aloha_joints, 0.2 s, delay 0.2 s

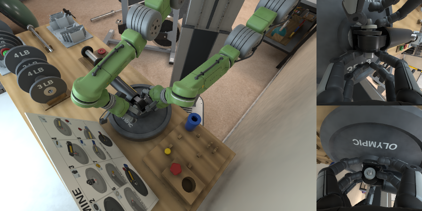R joints 25 10 51 19 69 -138 151, 449 -292 56, -30 44 -84, -57 -80 -21, 36, tips 18 -27 132, 18 26 131, -18 24 130, -18 -25 131. L joints -39 12 36 37 71 -100 120, 374 -241 71, -36 -53 -77, -45 -63 64, 24, tips 18 19 146, 18 -22 146, -18 -6 147, -18 9 147. Torso joints 796. Base. Camera 772 -169 653, -54 -3 -84, -16 98 7
[-0.674, 0.216, 0.633, 0.641, 1.238, -1.753, 2.101, 0.19, 0.018, 0.019, 0.146, 0.018, -0.022, 0.146, -0.018, -0.006, 0.147, -0.018, 0.009, 0.147, 0.432, 0.173, 0.889, 0.334, 1.203, -2.403, 2.630, 0.29, 0.018, -0.027, 0.132, 0.018, 0.026, 0.131, -0.018, 0.024, 0.130, -0.018, -0.025, 0.131, 0.796, 0.000, 0.000, 0.000]

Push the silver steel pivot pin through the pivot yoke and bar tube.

[-0.681, 0.064, 0.704, 0.768, 1.204, -1.689, 2.107, 0.33, 0.018, 0.027, 0.146, 0.018, -0.031, 0.147, -0.018, -0.025, 0.147, -0.018, 0.025, 0.146, 0.437, 0.118, 1.004, 0.321, 1.238, -2.447, 2.661, 0.29, 0.018, -0.027, 0.131, 0.018, 0.026, 0.131, -0.018, 0.030, 0.131, -0.018, -0.026, 0.131, 0.796, 0.000, 0.000, 0.000]
